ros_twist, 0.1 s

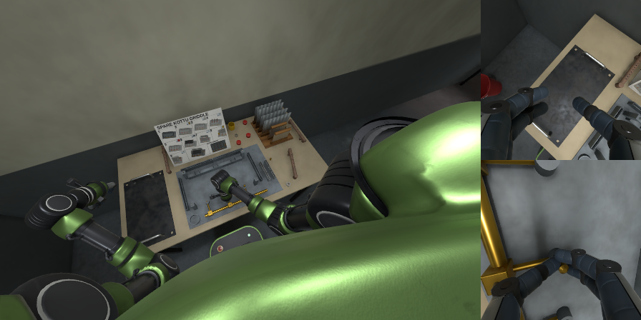R 395 -51 45, 30 0 -96, 96 0 30, 0, tips 0 -9 144, 12 1 142, -12 13 146. L 481 414 356, 32 30 -90, 57 -82 -6, 30, tips 0 24 146, 12 -23 147, -12 -23 147. Base. Camera 92 -23 1003, 44 -19 -88, -39 -92 0

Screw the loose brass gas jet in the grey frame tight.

right_twist: {linear: {x: 0.009, y: -0.003, z: 0.000}, angular: {x: 0.02, y: 0.03, z: -1.99}}
right_gripper: {position: 0.000}
right_thumb: {thumb_x: 0.000, thumb_y: 0.000, thumb_z: 0.000}
right_index: {index_x: 0.000, index_y: 0.000, index_z: 0.000}
right_middle: {middle_x: 0.000, middle_y: 0.000, middle_z: 0.000}
left_twist: {linear: {x: 0.000, y: 0.000, z: 0.000}, angular: {x: 0.00, y: 0.00, z: 0.00}}
left_gripper: {position: 0.030}
left_thumb: {thumb_x: 0.000, thumb_y: 0.000, thumb_z: 0.000}
left_index: {index_x: 0.000, index_y: 0.000, index_z: 0.000}
left_middle: {middle_x: 0.000, middle_y: 0.000, middle_z: 0.000}
cmd_vel: {linear: {x: 0.000, y: 0.000}, angular: {z: 0.00}}
